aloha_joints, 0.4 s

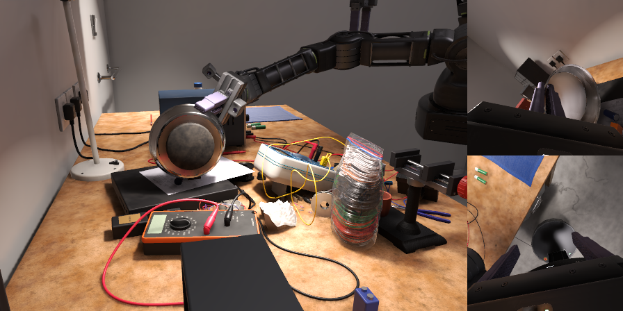R joints -63 20 -23 94 -8 80 42, 390 36 296, 0 0 -100, 0 -100 0, 110. L joints 5 88 -94 65 -28 35 54, 461 810 185, -21 98 -1, 48 9 -87, 6. Torso joints 581. Camera 32 1357 335, 51 -79 -33, -84 -54 0
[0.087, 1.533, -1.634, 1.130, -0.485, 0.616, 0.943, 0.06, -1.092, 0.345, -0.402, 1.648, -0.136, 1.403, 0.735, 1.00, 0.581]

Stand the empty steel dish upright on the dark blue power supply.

[-0.006, 1.272, -1.540, 1.220, -0.429, 0.553, 0.811, 0.00, -1.092, 0.344, -0.402, 1.649, -0.136, 1.403, 0.735, 1.00, 0.582]
